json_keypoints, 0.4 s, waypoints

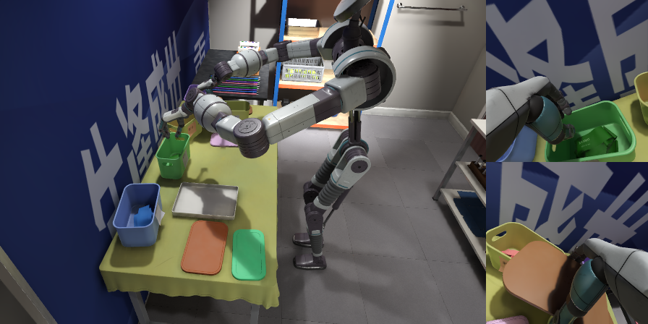R 744 -304 190, 1 0 -100, 91 -41 1, 119, tips 21 -18 149, 30 135 151, 6 135 152. L 841 77 215, 12 0 -99, -97 -19 -11, 23, tips 21 -36 153, 30 -79 155, 6 -80 154. Base. Camera 384 1386 1125, 6 -78 -63, -100 -9 2
{"right": {"points": [743.2, -303.6, 310.4, 680.8, -274.9, 189.9, 807.3, -332.5, 190.8], "thumb": [21.1, -17.8, 149.3], "index": [30.1, 135.1, 150.7], "middle": [6.1, 134.6, 152.0]}, "left": {"points": [826.9, 77.4, 334.4, 819.9, 73.3, 212.8, 861.6, 81.6, 217.7], "thumb": [21.4, -36.3, 153.2], "index": [29.8, -79.4, 154.9], "middle": [6.0, -79.6, 154.3]}, "base": [0.0, 0.0, 0.000]}

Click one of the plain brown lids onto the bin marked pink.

{"right": {"points": [796.1, -264.0, 303.9, 731.5, -238.2, 184.5, 856.2, -295.0, 183.3], "thumb": [20.8, -6.9, 152.0], "index": [29.8, 124.9, 154.0], "middle": [6.0, 129.6, 153.0]}, "left": {"points": [827.1, 77.4, 334.8, 820.4, 73.3, 213.2, 861.6, 81.5, 218.0], "thumb": [21.3, -36.2, 153.1], "index": [29.9, -79.3, 154.9], "middle": [6.1, -79.8, 154.1]}, "base": [0.1, 0.0, 0.000]}
